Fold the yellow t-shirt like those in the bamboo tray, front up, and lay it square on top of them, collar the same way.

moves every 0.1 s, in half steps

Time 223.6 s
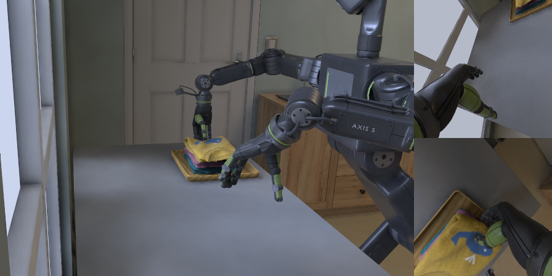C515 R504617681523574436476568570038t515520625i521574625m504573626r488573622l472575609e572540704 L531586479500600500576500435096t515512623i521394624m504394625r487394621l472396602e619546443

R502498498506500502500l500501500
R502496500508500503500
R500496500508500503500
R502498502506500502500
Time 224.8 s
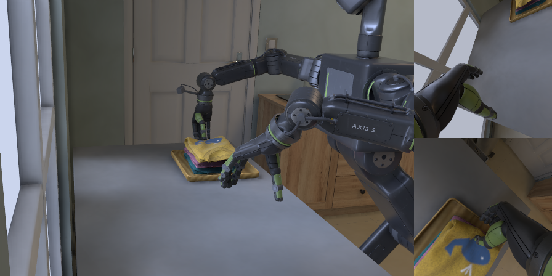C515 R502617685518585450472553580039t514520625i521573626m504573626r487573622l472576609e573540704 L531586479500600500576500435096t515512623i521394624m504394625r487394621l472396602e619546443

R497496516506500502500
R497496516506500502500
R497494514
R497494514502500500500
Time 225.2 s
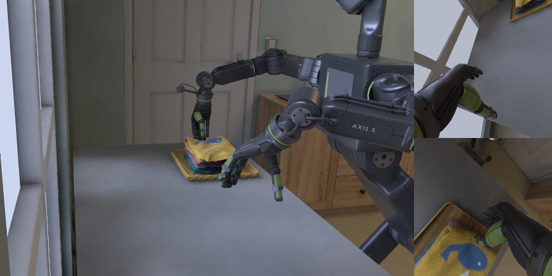C515 R501616689517586452471550581039t514520625i521573626m504573626r487573622l472576609e574540704 L531586479500600500576500435096t515512623i521394624m504394625r487394621l472396602e619546443

R497492512
R497488510
R497482510
R499478510e504492500
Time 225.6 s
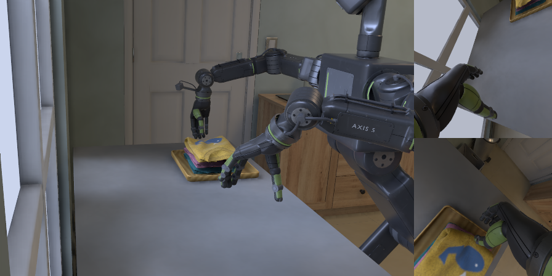C515 R500613691517586453471550582039t514520625i521573626m504573626r487573622l472576609e573540704 L531586479500600500576500435096t515512623i521394624m504394625r487394621l472396602e619546443

R499474510e504492498
R499470508e504494500
R499468508e504496500
R500468506
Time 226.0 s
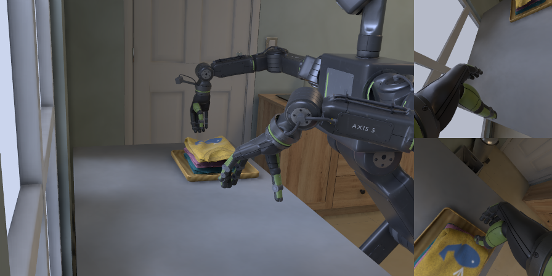C515 R499607693517586453472550582039t514520625i521573626m504573626r487573622l472576609e574539704 L531586479500600500576500435096t515512623i521394624m504394625r487394621l472396602e619546443

R500480504
hold
hold
hold
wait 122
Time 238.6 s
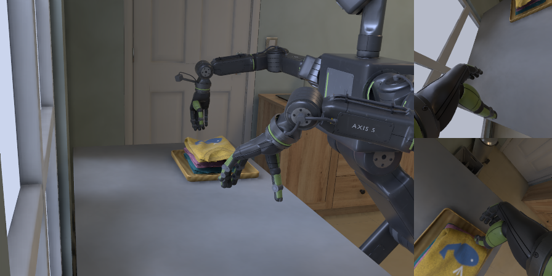C515 R499606694517586453472550582039t514520625i521573626m504573626r487573622l472576609e574538705 L531586479500600500576500435096t515512623i521394624m504394625r487394621l472396602e619546443

R502494498504494502500t501493500i500508500m500508500r500508500l500508500
R502490496506490502500t501481500i500520500m500520500r500518500l501516499
R502490494506486502500t500472499i500529499m500530500r500525501l500523495
R502490494506484504500t500477498i500523498r500521500
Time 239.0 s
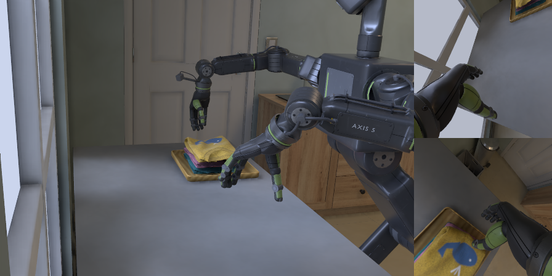C515 R499605693519588457466547581077t515502625i521594626m504594626r487592623l473593608e575538705 L531586479500600500576500435096t515512623i521394624m504394625r487394621l472396602e619546443

R504490494506482504500t500486498m500513499r500512499l499511494
R505488492506480504500r500508499
R505488492508480505500
R503488490508478505500
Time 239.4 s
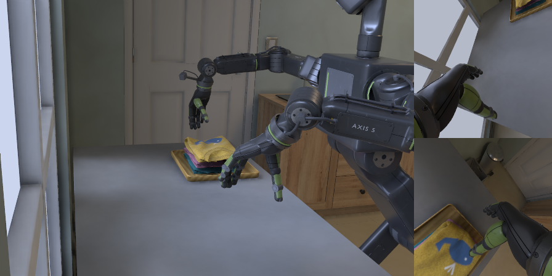C515 R500603692521590463454543578096t515488623i521606624m504606625r487606622l472601604e577539705 L531586479500600500576500435096t515512623i521394624m504394625r487394621l472396602e619546443

R505488490508478505500
R505488490508476507500
R505490488508474507500
R505490488508474507500
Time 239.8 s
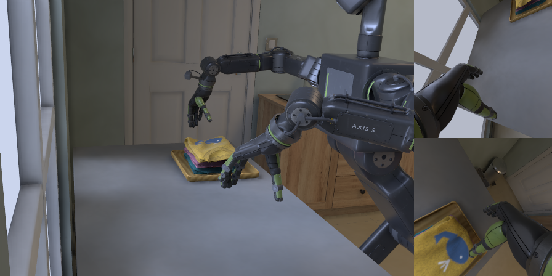C515 R501601690524593473438536570096t515488623i521606624m504606625r487607622l472601604e579540706 L531586479500600500576500435096t515512623i521394624m504394625r487394621l472396602e619546443

R505490488508474507500
R507492489507472509500
R507492489507472509500
R507494487505472508500
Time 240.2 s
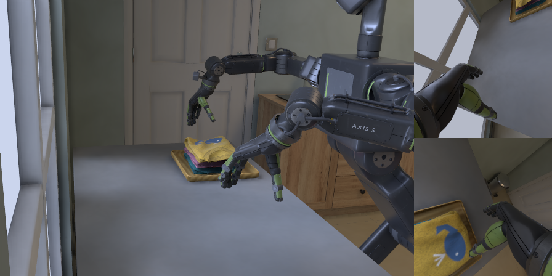C515 R501600689523596482425529559096t515488623i521606624m504606625r487607622l472601604e583541707 L531586479500600500576500435096t515512623i521394624m504394625r487394621l472396602e619546443

R507494485503470508500
R507496485503468508500
R507498485503468508500
R509498483503468510500
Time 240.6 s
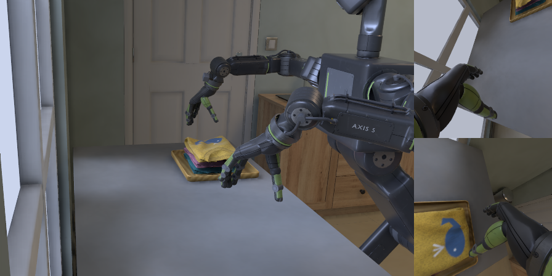C515 R502600685520598491410522538096t515488623i521606624m504606625r487607622l472601604e587543708 L531586479500600500576500435096t515512623i521394624m504394625r487394621l472396602e619546443

R510498481503466510500
R512500479503464512500
R512502479501464512500
R512502479501464512500e530516502
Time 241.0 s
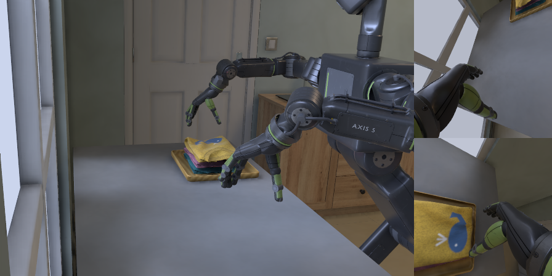C515 R504600681513599498402514513096t515488623i521606624m504606625r487607622l472601604e592545709 L531586479500600500576500435096t515512623i521394624m504394625r487394621l472396602e619546443

R510502481501466512500e526516502
R510502481499468512500e522518500
R509502483499470510500
R507502485499472508500
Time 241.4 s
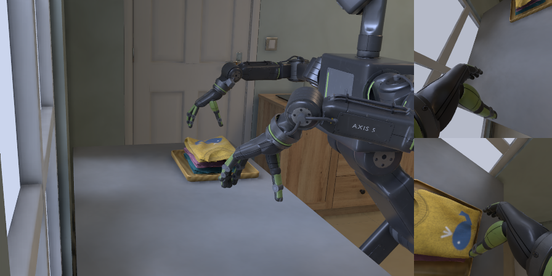C515 R506601677505600500401505489096t515488623i521606624m504606625r487607622l472601604e598548709 L531586479500600500576500435096t515512623i521394624m504394625r487394621l472396602e619546443

R507504487500476506500
R507504490500480504500
R505504492500482504500
R502504496500484504500
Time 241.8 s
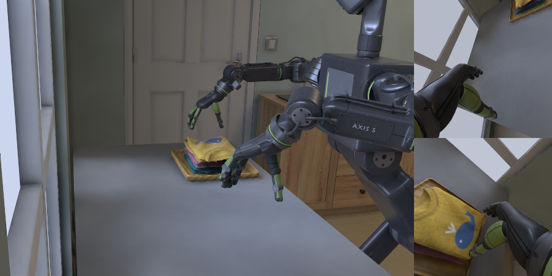C515 R507602675502600501404502472096t515488623i521606624m504606625r487607622l472601604e599549709 L531586479500600500576500435096t515512623i521394624m504394625r487394621l472396602e619546443

R502508496500488502500
R502510496498490502500
R500510498498490502500
R500510498500492500500
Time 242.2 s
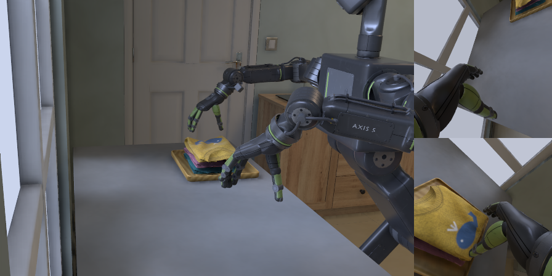C515 R507604674500600500407500464096t515488623i521606624m504606625r487607622l472601604e600549709 L531586479500600500576500435096t515512623i521394624m504394625r487394621l472396602e619546443

R502510498500494500500
R502510498500494500500
R502510500500494500500
R500508498
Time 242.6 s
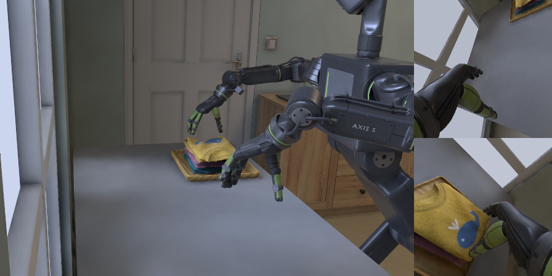C515 R507607674500600500408500460096t515488623i521606624m504606625r487607622l472601604e599549709 L531586479500600500576500435096t515512623i521394624m504394625r487394621l472396602e619546443

hold
hold
hold
R502498500
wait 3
R500502500
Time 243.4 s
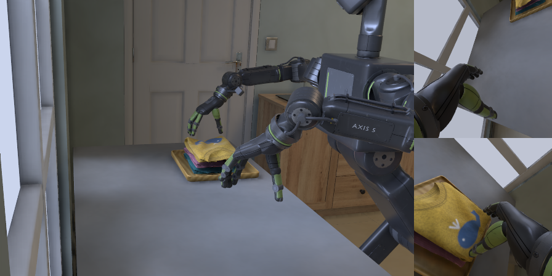C515 R507608674500600500409500459096t515488623i521606624m504606625r487607622l472601604e599548709 L531586479500600500576500435096t515512623i521394624m504394625r487394621l472396602e619546443

R500506500
R500510500
R500512500
R502514500
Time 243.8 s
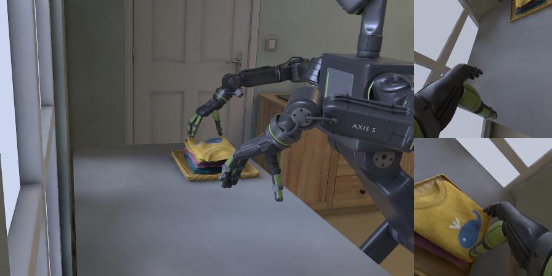C515 R507609674500600500409500459096t515488623i521606624m504606625r487607622l472601604e598548709 L531586479500600500576500435096t515512623i521394624m504394625r487394621l472396602e619546443

R502516498
R500516498
R500516500
R500516500
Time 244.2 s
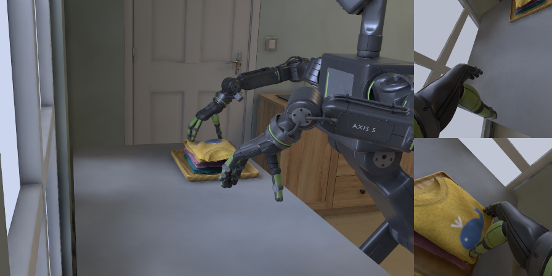C515 R507614674500600500409500459096t515488623i521606624m504606625r487607622l472601604e597548709 L531586479500600500576500435096t515512623i521394624m504394625r487394621l472396602e619546443

R500516500
R500514500
R502512500e496490502
R502510500e494492500
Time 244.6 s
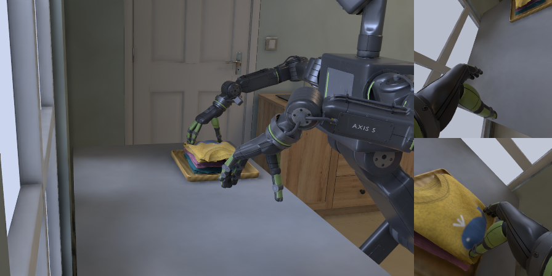C515 R507617674500600500409500459096t515487623i521606624m504606625r487607622l472601604e596546709 L531586479500600500576500435096t515512623i521394624m504394625r487394621l472396602e619546443

R502508498e496490502
R500504498e496496500
hold
hold
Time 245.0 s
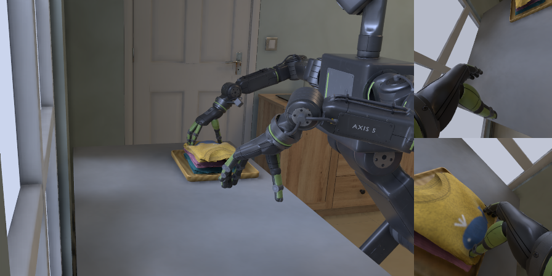C515 R507618674500600500409500459096t515487623i521606624m504607625r487607622l472601604e595546709 L531586479500600500576500435096t515512623i521394624m504394625r487394621l472396602e619546443

Rr500499499
Rt500501500
hold
Rm500499500
Rr500500501
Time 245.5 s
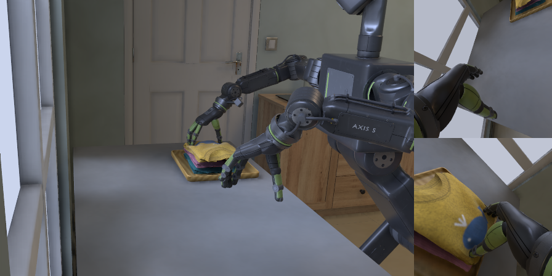C515 R507618674500600500409500459096t515487622i521606624m504606625r487607621l472601604e596546709 L531586479500600500576500435096t515512623i521394624m504394625r487394621l472396602e619546443

Rt500502501
hold
hold
Ri499499500
Rt501502500i499498500
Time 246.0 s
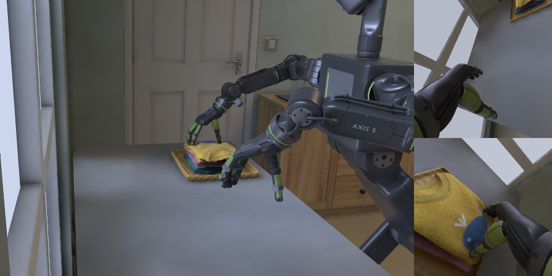C515 R507618674500600500409500459096t515488623i521606624m504606625r487607622l472601604e596546709 L531586479500600500576500435096t515512623i521394624m504394625r487394621l472396602e619546443

Ri500497500
Ri500496501
Ri500496501r501500500
Rt500501500i500495502
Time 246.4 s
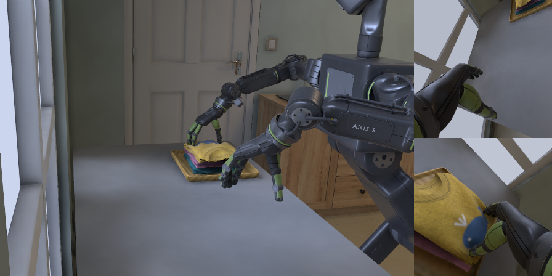C515 R507618674500600500409500459096t515489623i521602624m504606625r487607622l472601604e596546709 L531586479500600500576500435096t515512623i521394624m504394625r487394621l472396602e619546443

Ri500495502
Ri500494502
Rt500502500m501500501
hold
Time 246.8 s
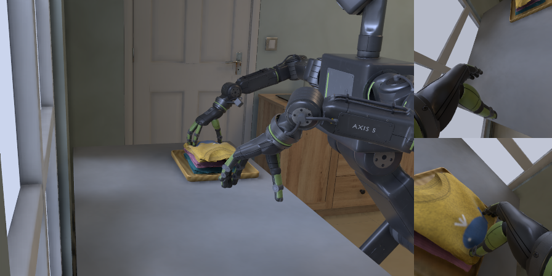C515 R507618674500600500409500459096t515489623i520597626m504606625r488607622l472602604e596546709 L531586479500600500576500435096t515512623i521394624m504394625r487394621l472396602e619546443

Rt501503500
Rt501502501r499500500
Ri500499500
Rt500502501
Ri501500500m500500499
hold
Rm499500499
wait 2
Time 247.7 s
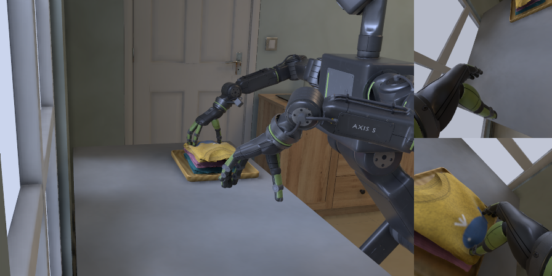C515 R507618674500600500409500459096t515491623i520598626m504607625r487607622l472602604e596546709 L531586479500600500576500435096t515512623i521394624m504394625r487394621l472396602e619546443

Rt500501500i499500500
Rm500500501
Rr501500500
hold
Ri501500500
hold
Rr500499500
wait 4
Ri500501500l500502499
hold
hold
Rr499500500
Ri500501499
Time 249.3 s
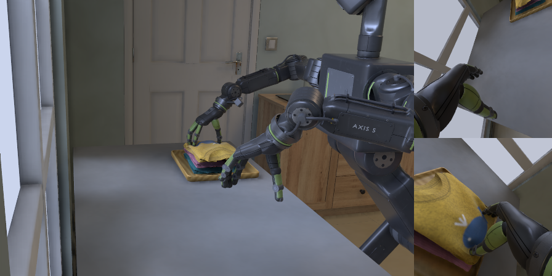C515 R507618674500600500409500459096t515491623i521599626m504607626r488607622l472604602e596546709 L531586479500600500576500435096t515512623i521394624m504394625r487394621l472396602e619546443

hold
Rm500499499
hold
Ri500498501r501500500
Ri500497501
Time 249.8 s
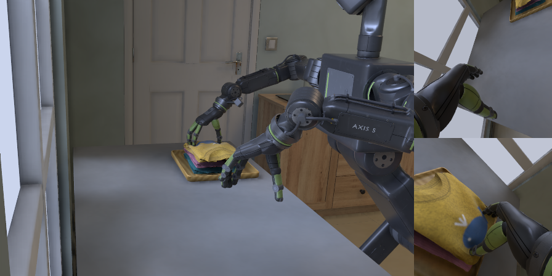C515 R507618674500600500409500459096t515491623i521599626m504606624r487607621l472604602e596546709 L531586479500600500576500435096t515512623i521394624m504394625r487394621l472396602e619546443

Rm501500501
Rt501501500i500499500
hold
Ri500499500
Rt500502501i500498501
Ri500497501
Rm499500500
Rt500501500i500498500
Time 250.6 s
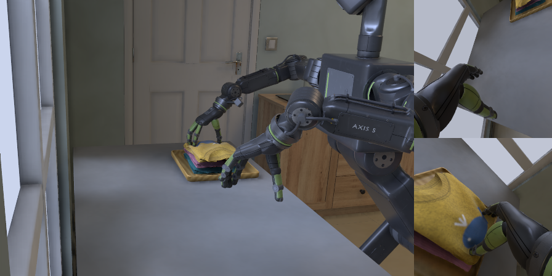C515 R507618674500600500409500459096t515491623i521597626m504606625r488607621l472604602e596546709 L531586479500600500576500435096t515512623i521394624m504394625r487394621l472396602e619546443

Ri500499500
hold
Rr499500500
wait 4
R500502502500500500500
hold
R502502500
hold
Rm501500500
hold
hold
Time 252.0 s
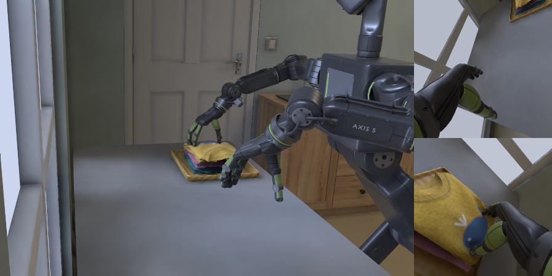C515 R507618674500600500409500459096t516491623i521597626m504606625r487607621l472604602e596546709 L531586479500600500576500435096t515512623i521394624m504394625r487394621l472396602e619546443

hold
Ri500498500
hold
Ri500498501
Ri500496501
Ri500497501m499500500
Ri501499500
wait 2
Ri500499500r501500500
Ri500499500
hold
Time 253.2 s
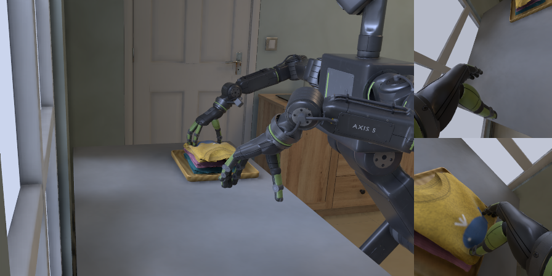C515 R507618674500600500409500459096t516491623i521596626m504606625r488607621l472604602e596546709 L531586479500600500576500435096t515512623i521394624m504394625r487394621l472396602e619546443

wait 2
Ri500498501m500500501
hold
Ri500499500r499500500
hold
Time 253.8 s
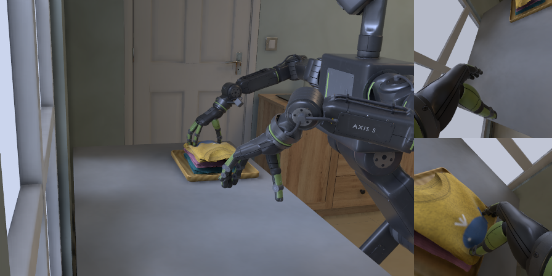C515 R507618674500600500409500459095t516491623i521596627m504606626r487607621l472604602e596546709 L531586479500600500576500435096t515512623i521394624m504394625r487394621l472396602e619546443

Ri500501499
Rm500500499
Ri500498501
Ri500497501
Rr501500500
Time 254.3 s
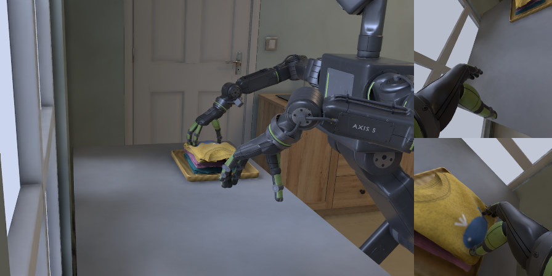C515 R507618674500600500409500459096t516491623i521596626m504606625r487607621l472604602e596546709 L531586479500600500576500435096t515512623i521394624m504394625r487394621l472396602e619546443

Ri500499500
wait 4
Rr500499500
hold
hold
R500494500r499500501
R500488500
R502484500m500501501
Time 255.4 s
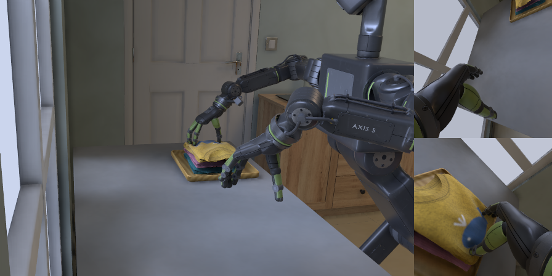C515 R507617674500600500409500459095t516491623i521596626m504606625r487607622l472604602e596546709 L531586479500600500576500435096t515512623i521394624m504394625r487394621l472396602e619546443

R502478500i500505499m500500501
R500474500t500498500i500508498r501500499
R502470500t500497500i500509498m500499499
R502466500
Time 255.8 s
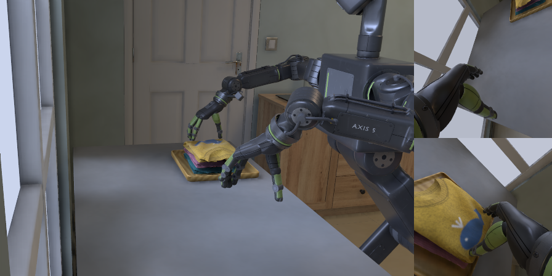C515 R507611674500600500409500459096t515489623i521605624m504606625r488607621l472604602e598546709 L531586479500600500576500435096t515512623i521394624m504394625r487394621l472396602e619546443

R500464500t500498500
R500462502
R502460506
R501458512
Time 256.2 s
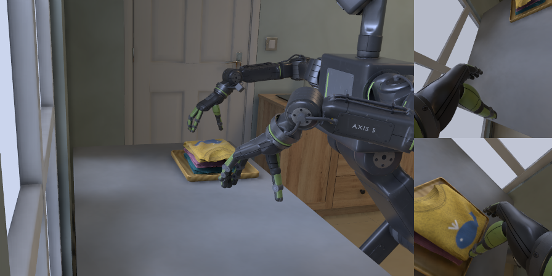C515 R507604675500600500409500459096t515487623i521606624m504606625r488607621l472604602e599546710 L531586479500600500576500435096t515512623i521394624m504394625r487394621l472396602e619546443

R501458518
R500458522
R500458526
R500462528
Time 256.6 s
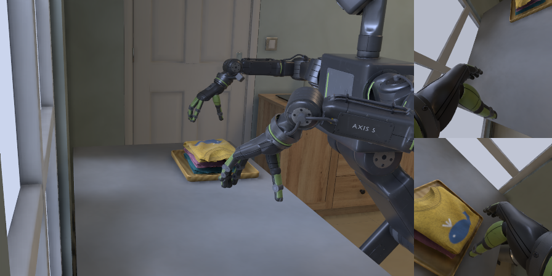C515 R507594680500600500409500460096t515487623i521606624m504606625r488607621l472604602e601547710 L531586479500600500576500435096t515512623i521394624m504394625r487394621l472396602e619546443

R500464526
R500468522
R500474520e500506500
R501484512e500508500 Le502494500
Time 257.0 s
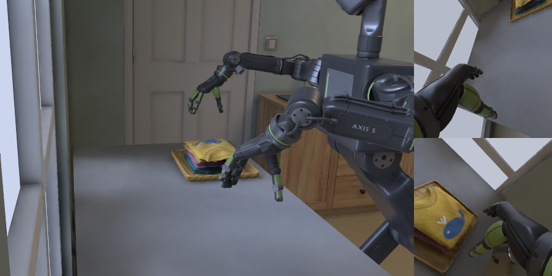C515 R507589685500600500409500460096t515487623i521606624m504606625r488607621l472604602e602547710 L531586479500600500576500435096t515512623i521394624m504394625r487394621l472396602e619546443

hold
hold
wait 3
R500498498
hold
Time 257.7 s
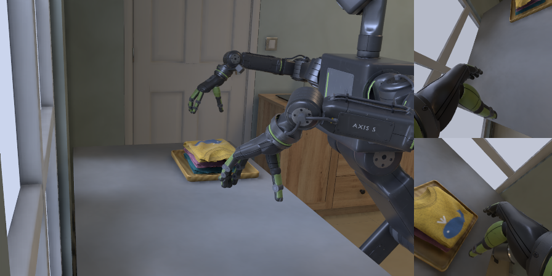C515 R507588685500600500409500460096t515487623i521606624m504606625r488607621l472604602e601548709 L531586479500600500576500435096t515512623i521394624m504394625r487394621l472396602e619545443

hold
hold
hold
R500498500
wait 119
R506490506
R511482515
